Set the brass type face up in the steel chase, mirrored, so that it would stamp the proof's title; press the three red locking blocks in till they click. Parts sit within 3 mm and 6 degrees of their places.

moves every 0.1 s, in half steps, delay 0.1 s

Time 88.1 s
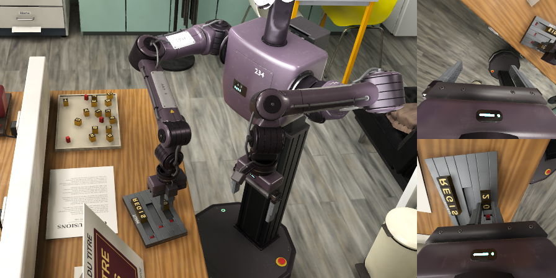C540 R494795515500600500590500545021e472696579 L549728461500600500433500575110e618654490

R499510506
R499506506
R500502504
hold
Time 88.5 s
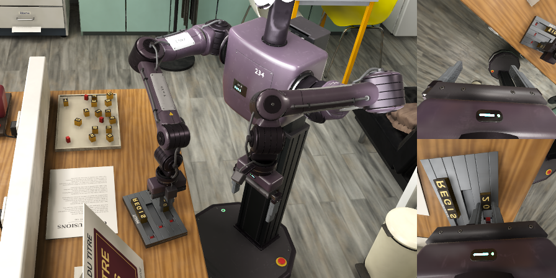C540 R494797515500600500590500544021e472697579 L549728461500600500433500575110e618654490

R500500504
hold
hold
R500500504500500500512
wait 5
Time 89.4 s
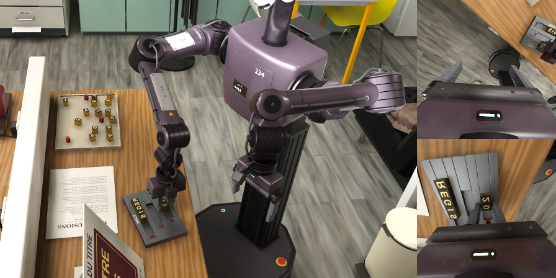C540 R494797515500600500590500544033e472697579 L549728461500600500433500575110e618654490

R502494502
R502486502
R500476504
R495468505e500478504
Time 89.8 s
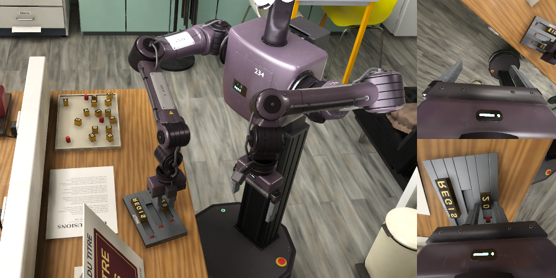C540 R494795515500600500590500545033e472696580 L549728461500600500433500575110e618654490

R486466518500504500500
R469468539500510500500
R448478562500514500500
R428488582500518500500
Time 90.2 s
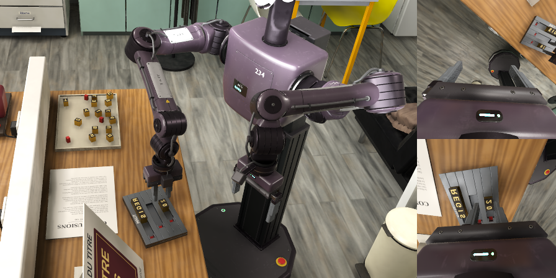C540 R487788523500600500592500539033e466691589 L549728461500600500433500575110e618654490

R418496597500522500500e453492591
R414500601500522500500e458492602
R413500603500522498500e465498605
R413500603500524498500e476500602
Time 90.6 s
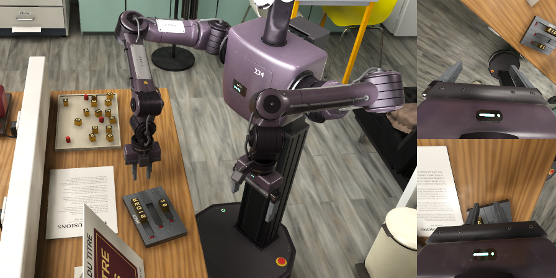C540 R470788541500600499597500525033e458689606 L549728461500600500433500575110e618654490

R412498600502524500500
R412498600502524500500
R411498602500522500500
R413500603500522502500e506504589
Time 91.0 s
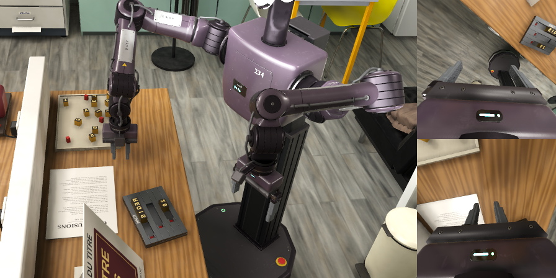C540 R448788566501600500600499505033e454691635 L549728461500600500433500575110e618654490

R414500601500524502500e509506574
R414498601502524500500e512506568
R414498601502524500500
R412498598500524500500
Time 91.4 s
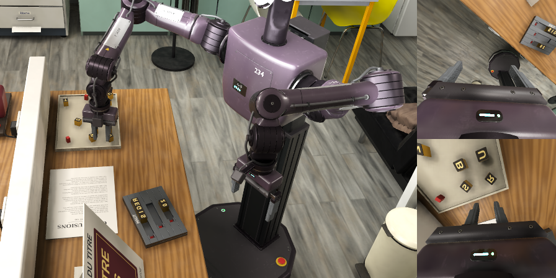C540 R431788586500600500599500489033e456691648 L549728461500600500433500575110e618654490

R414500599500522500500
R418502597502522502500
R430502584502520502500e505504513
R446504564500514502500
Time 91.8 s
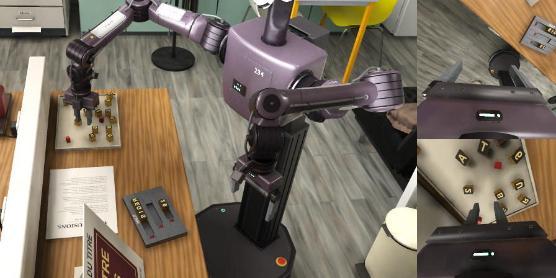C540 R410789609501600500595499470033e459695659 L548728461500600500433500575110e618654490

R465506540500510502500
R485508520
R495506505
R500504500
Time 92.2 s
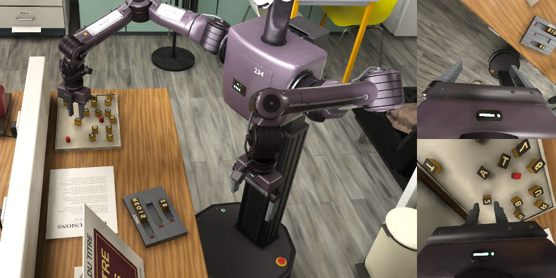C540 R405791615500600500594500466033e459695659 L548728461500600500433500575110e618654490

R504502500
R504500500
hold
hold
hold
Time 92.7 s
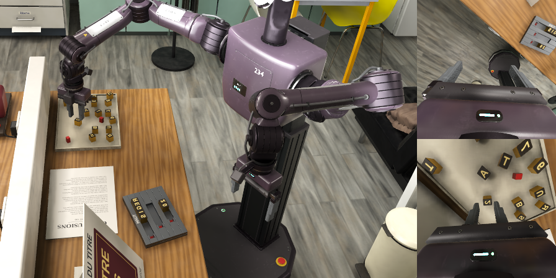C540 R405791615500600500594500466033e459696659 L548728461500600500433500575110e618654490

hold
R504496498
hold
R504498498
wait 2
R504506500
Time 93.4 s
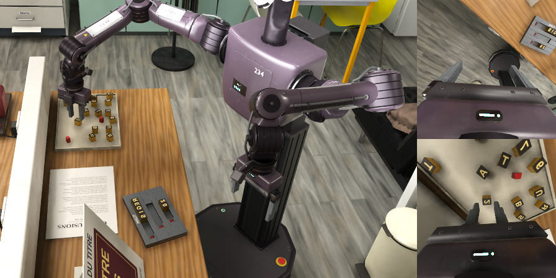C540 R405791614500600500594500466033e459696659 L548728461500600500433500575110e618654490

R504514502
R504520502
R504520500
R502516500
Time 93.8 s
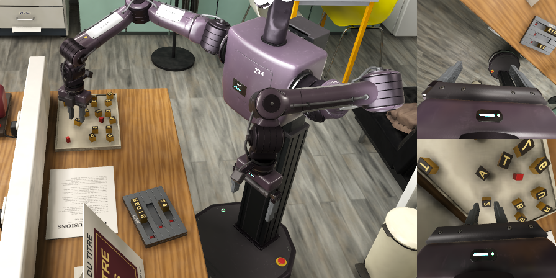C540 R406795615500600500594500466033e459697659 L548728461500600500433500575110e618654490

R502510500
hold
hold
hold
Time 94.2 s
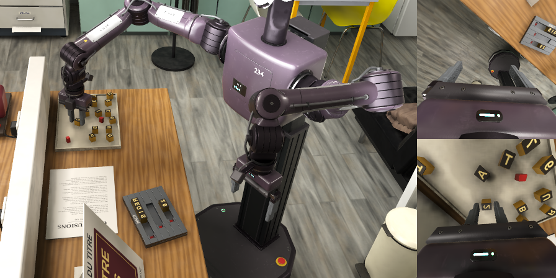C540 R406797615500600500594500466033e459697658 L548728461500600500433500575110e618654490

R502498500500500500467
hold
hold
hold
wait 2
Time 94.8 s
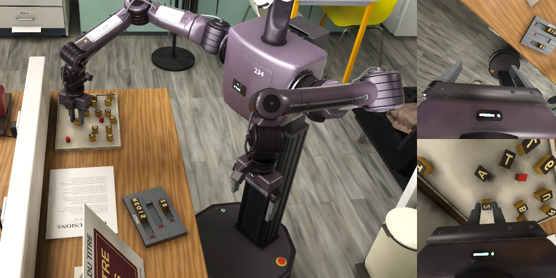C540 R406797615500600500594500466022e459697658 L548728461500600500433500575110e618654490

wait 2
R504494500
R504484500
R502474500
R502464500
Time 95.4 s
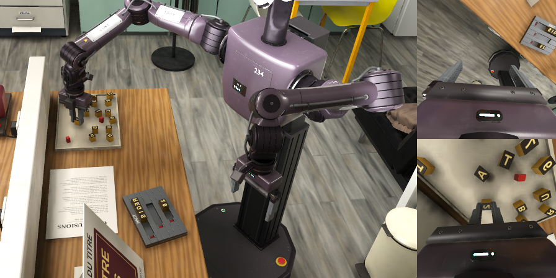C540 R406795615500600500594500466021e459697659 L548728461500600500433500575110e618654490

R509460495
R516464482500496500500
R533474464500492500500
R555486440500486500500
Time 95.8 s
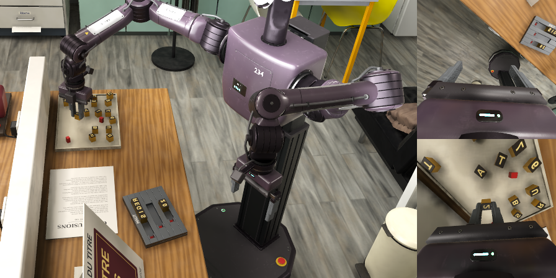C540 R407788613500600500594500467021e460695660 L548728461500600500433500575110e618654490

R572494418502482500500
R584498405502480498500
R590498400500478500500
R593498398498476500500e483488440
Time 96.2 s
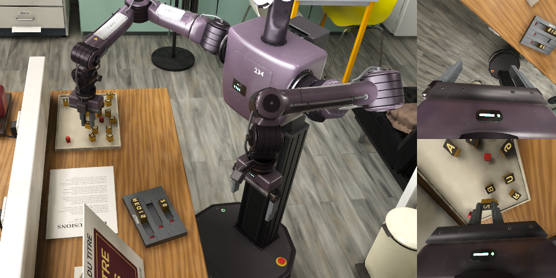C540 R421787596500600501598500479021e458694656 L548728461500600500433500575110e618654490

R590496400498476500500
R590496400498478500500
R590498400500478498500
R590500400500478498500e492494400
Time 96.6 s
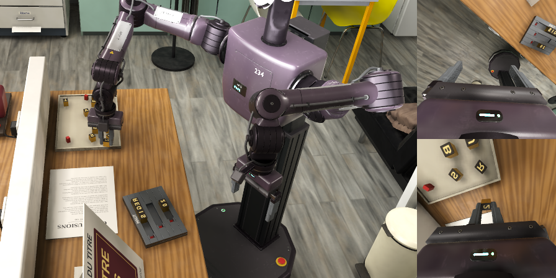C540 R444787571500600500600500499021e454692637 L549728461500600500433500575110e618654490

R590500400500478500500e501490393
R588498400498478500500e509494390
R588496400498478500500
R590496400500476500500
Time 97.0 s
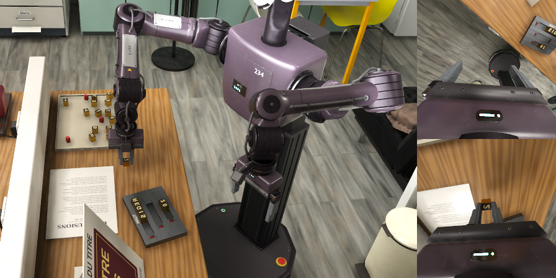C540 R461787551500600500599500514021e454691619 L549728461500600500433500575110e618654490

R590498400500476500500
R588498400498478500500e552494385
R586500405498478500500e563480393
R579498411498480500500e568492401
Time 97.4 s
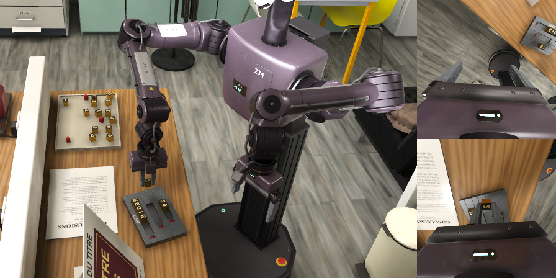C540 R483787525500600501594500533021e466690589 L549728461500600500433500575110e618654490

R565500427498484500500e560506422
R546504449498488500500
R525506473498492500500
R509508491
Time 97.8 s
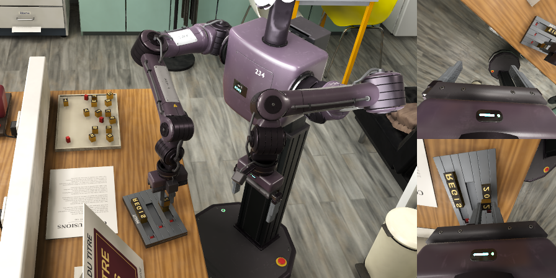C540 R496788510500600500590500544021e476691576 L549728461500600500433500575110e618654490

R502508500
R500504502
R500502504
hold
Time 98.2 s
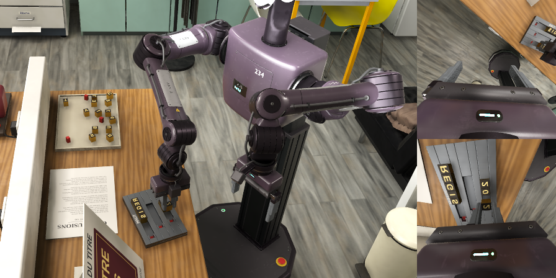C540 R496790510500600500590500545021e476692576 L549728461500600500433500575110e618654490

hold
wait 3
R500498504
R499498506
hold
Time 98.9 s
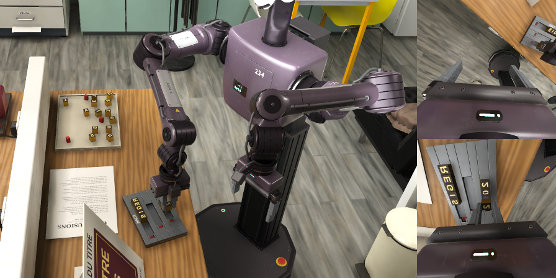C540 R496790510500600500590500544021e476692576 L549728461500600500433500575110e618654490

hold
hold
R500504502
R500510502
R502516504
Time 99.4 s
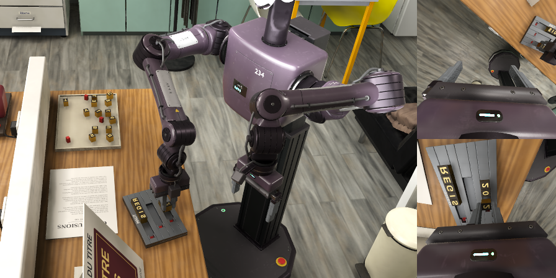C540 R496791510500600500590500545021e476692576 L549728461500600500433500575110e618654490

R501518506
R499518506
R497516506
R499512506
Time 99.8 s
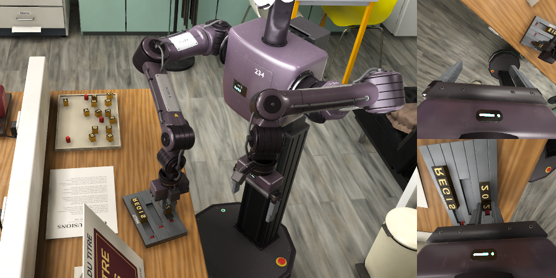C540 R496795511500600500590500545021e476695576 L549728461500600500433500575110e618654490

R499510506
R499506506
R500502504
hold
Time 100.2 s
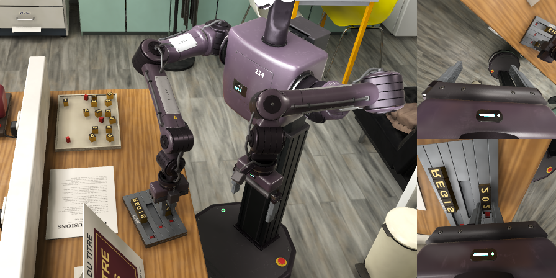C540 R496797511500600500590500545021e475696576 L549728461500600500433500575110e618654490

hold
R500500504500500500512
hold
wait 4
R502494502
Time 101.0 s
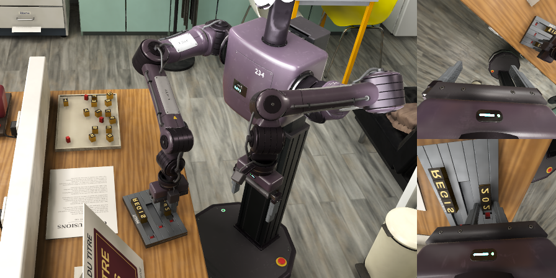C540 R496797511500600500590500544033e475696576 L549728461500600500433500575110e618654490

R502486502
R500476504
R497468508500502500500
R488466519500506500500
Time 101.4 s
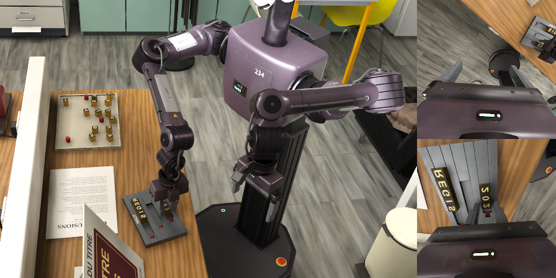C540 R496794511500600500590500544033e475694577 L549728461500600500433500575110e618654490

R471468539500514500500
R452478563500522500500e457482555
R436488583500530500500e449488573
R424496596500534500500e445496590
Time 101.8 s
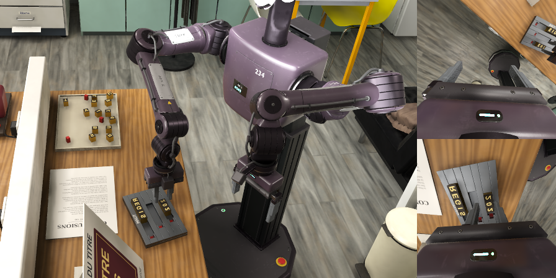C540 R488788521500600500595500532033e465690590 L549728461500600500433500575110e618654490

R422498601500536500500e450502597
R421498603500538500500e458502604
R421500603500538500500e467502605
R421500603500536500500e478502604
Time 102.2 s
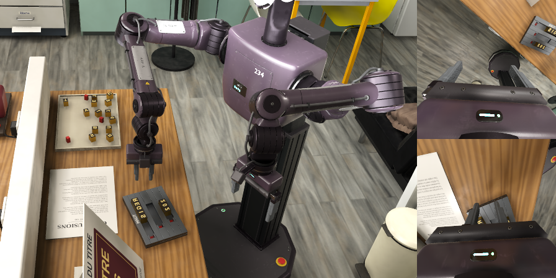C540 R470788543500600499600500504033e455690614 L549728461500600500433500575110e618654490

R421498603502536500500e486504601
R420498601502538500500e494506600
R419500603500538500500e503508597
R422500601500536500500
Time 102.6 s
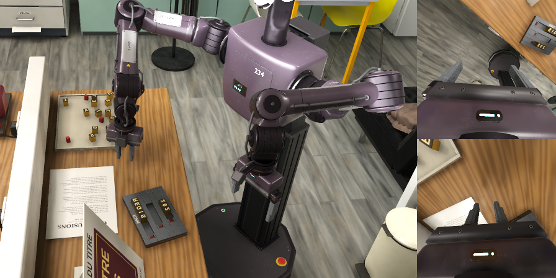C540 R452788566500600500597500476033e454691637 L549728461500600500433500575110e618655490

R422498601500536500500
R422498601502538500500
R422500601502538500500e519508565
R422500601500538500500
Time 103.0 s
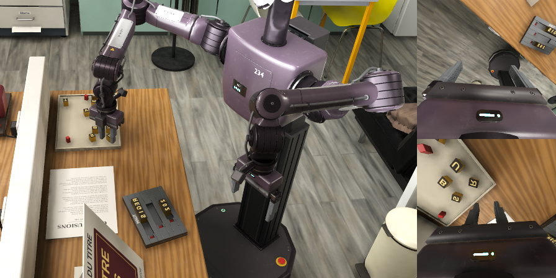C540 R434788588500600500586500449033e458694656 L549728461500600500433500575110e618654490

R422498599500536500500
R422498599502536502500
R422498599502538502500
R422498601500538500500e507502513
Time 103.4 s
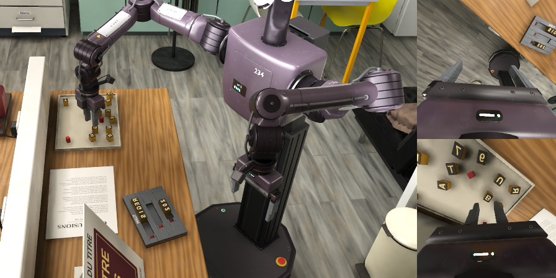C540 R419788607500600500571500430033e461697664 L548728461500600500433500575110e618654490

R424498600500536500500e500498500
R424498598502536502500e495500491
R426500596502536502500e488502478
R436502583502532502500
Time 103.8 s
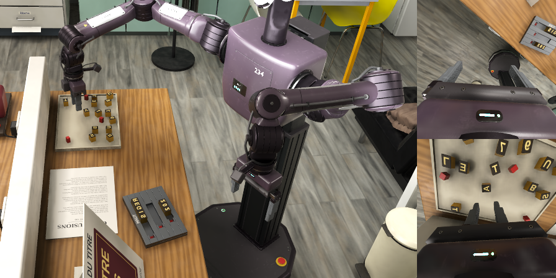C540 R399788633501600500545499411033e462697664 L548728461500600500433500575110e618654490

R450504563502524502500
R469506539500514500500
R488506519500506500500
R499506506
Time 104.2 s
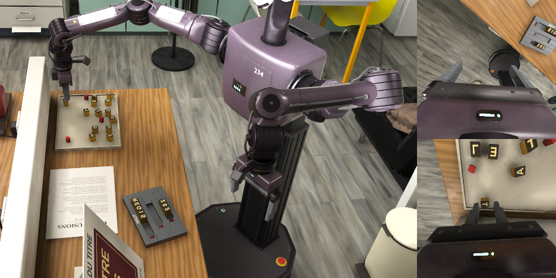C540 R389790644501600499531499405033e459699659 L548728461500600500433500575110e618654490

R502504502
R502502500
hold
hold
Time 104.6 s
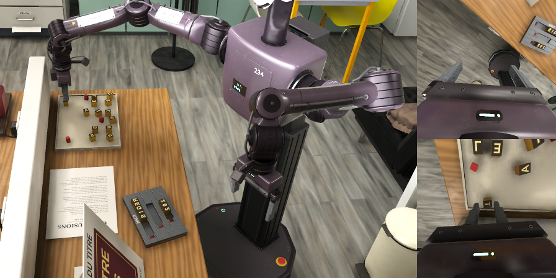C540 R389791645501600500530500405033e459699658 L548728461500600500433500575110e618654490

hold
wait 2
R506496499
R508496497
hold
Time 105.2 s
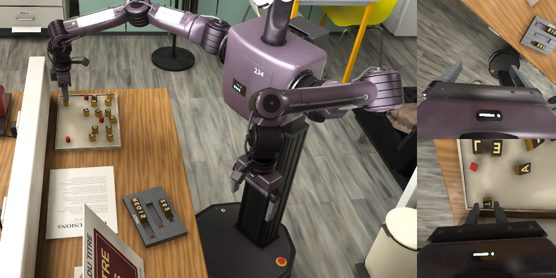C540 R389791645500600500530500405033e459699659 L548728461500600500433500575110e618654490

hold
R504506498500504500500
R506514499500506500500
R506518499
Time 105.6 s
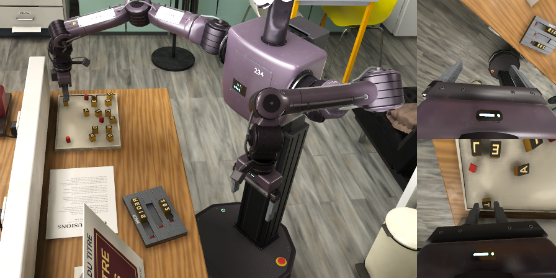C540 R389792645500600500529500404033e459699659 L548728461500600500433500575110e618654490

R504518500
R504516500
R502510500
R504504500
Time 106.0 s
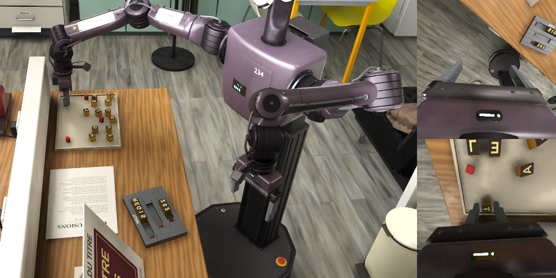C540 R390796645501600500527500404033e459701659 L548728461500600500433500575110e618654490

hold
hold
hold
R504496500500500502467
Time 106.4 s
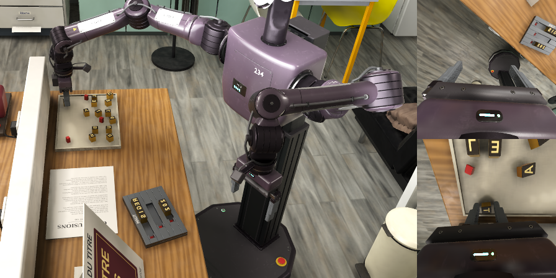C540 R390797645500600500528500404033e459701659 L548728461500600500433500575110e618654490

hold
R502498500500500500500
R502498498
hold
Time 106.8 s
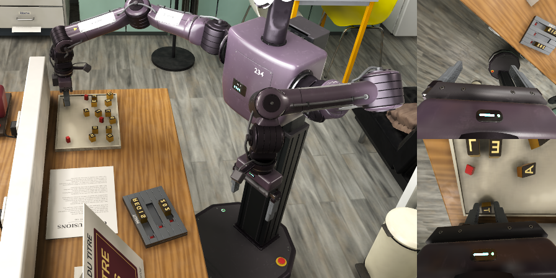C540 R390797645500600500528500404031e459701659 L548728461500600500433500575110e618654490

hold
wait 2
R504492500
R504484500
R504472500
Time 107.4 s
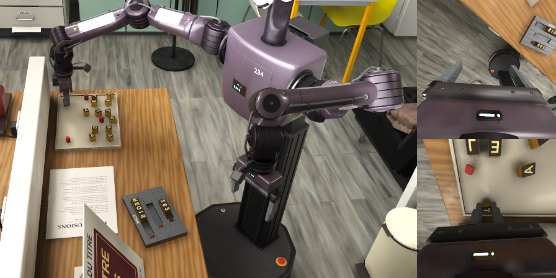C540 R390796645500600500528500404021e459701659 L548728461500600500433500575110e618654490

R504464500
R507460493500494500500
R512464483500486500500
R524474467500470500500
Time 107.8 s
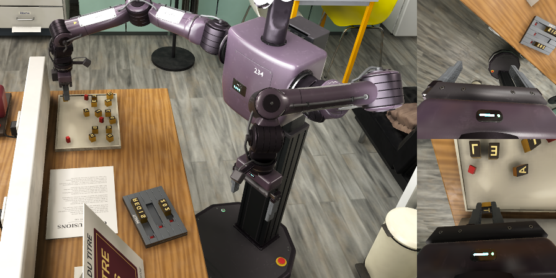C540 R390789644500600500531500405021e460698661 L548728461500600500433500575110e618654490

R539486444500448500500
R549494425500428500500
R556496414500418500500
R559498408500414500500e495484487
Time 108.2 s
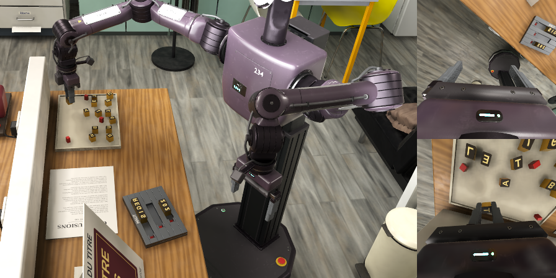C540 R399787630500600500569500427021e461697664 L548728461500600500433500575110e618654490

R559498406500412500500e490486479
R559496406500410500500e489488475
R561498409500410500500e486488466
R559496406498412500500e485482458
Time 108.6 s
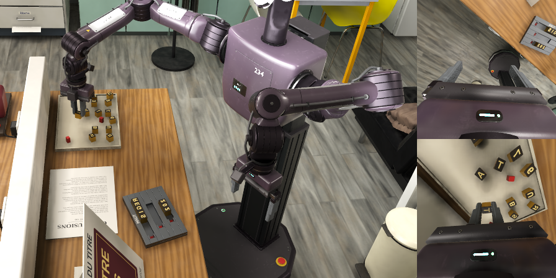C540 R411787610500600501599500487021e460694660 L548728461500600500433500575110e618654490

R561498407498412498500
R561498409500412500500
R559498408500412500500
R559498408500412500500
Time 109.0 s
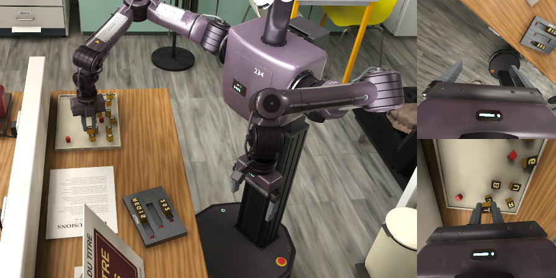C540 R424787589500600500585500553021e456691648 L548728461500600500433500575110e618654490

R559496406498412500500e489478422
R559496406498410500500
R557496408500412500500
R559498410500412500500
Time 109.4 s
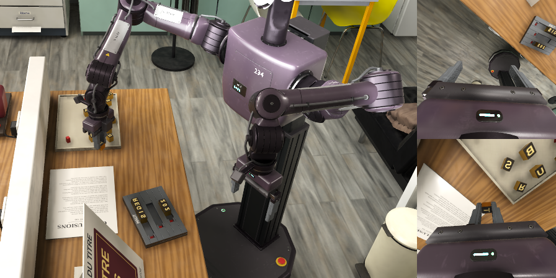C540 R437787568500600500532500595021e455686631 L549728461500600500433500575110e618654490

R559498408498412500500e504500414
R559498408498412500500e508506412
R559498408500410500500e517498407
R557498410500410500500e528490403
